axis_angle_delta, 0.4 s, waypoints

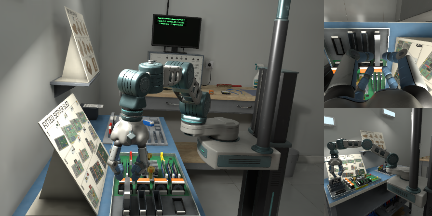R 504 481 109, 3 0 -100, 71 -71 2, 39, tips 0 -29 158, 29 0 158, 0 28 157, -29 0 157. Base. Camera 513 1276 486, -12 -97 -22, -99 11 7

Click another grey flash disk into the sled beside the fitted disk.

position: 0.8 -16.3 0.1; rotation: 0.07 0.97 0.25 0.1; gripper: 3.9; thumb: 0.0 0.0 0.0; index: 0.0 0.0 0.0; middle: 0.0 0.0 0.0; ring: 0.0 0.0 0.0
base: 0.0 0.0 0.0
